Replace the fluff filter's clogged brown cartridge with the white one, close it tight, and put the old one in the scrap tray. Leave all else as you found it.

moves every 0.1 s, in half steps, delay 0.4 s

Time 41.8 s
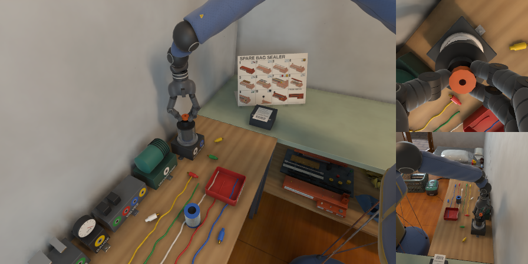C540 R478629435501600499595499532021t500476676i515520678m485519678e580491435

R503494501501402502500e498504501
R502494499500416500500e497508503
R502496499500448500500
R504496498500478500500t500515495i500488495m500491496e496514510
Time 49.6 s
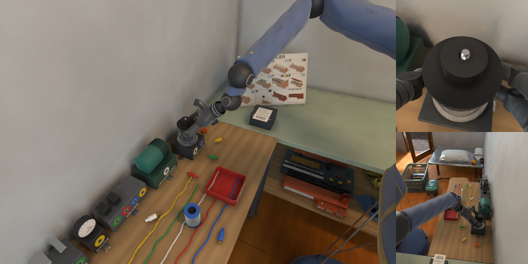C540 R479644435431568526535500594076t500449676i515548678m485548678e607533481

R526408494
R552430493i500484498m500484498
R576462490t500519498
R591492485t500518498i500485498e553488519
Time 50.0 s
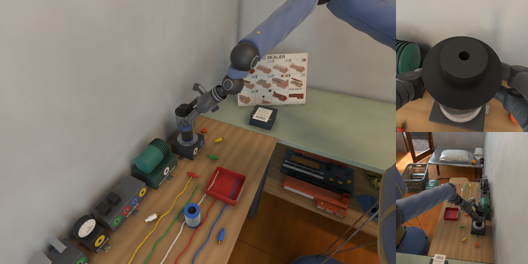C540 R480625434431568525535500594075t500449676i515547678m485548678e611521480

R594520486500502500500e542502517
R590540486500504500500e532516519
R585558486502504499500
R577566487501506497500
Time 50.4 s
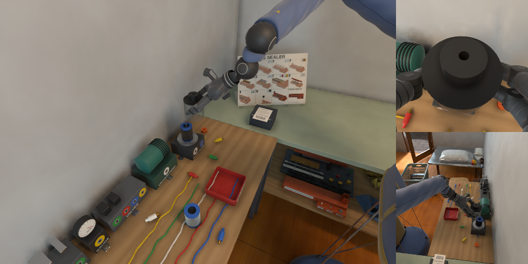C540 R492613433431568526535500594076t500449676i515547678m485547678e621512481

R575570488499506498500
R575568488500506500500e503540516
R575568488500506500500e499540513
R570568486499506498500e495544513
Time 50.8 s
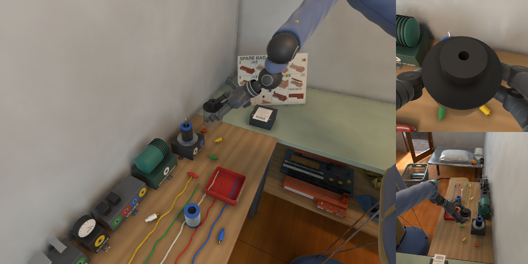C540 R511623430431567528537500593076t500449676i515547678m485547678e628513485

R560576488e490556513
R544578490502502499500
R526572494502502499500e506586524
R514554496e521594528
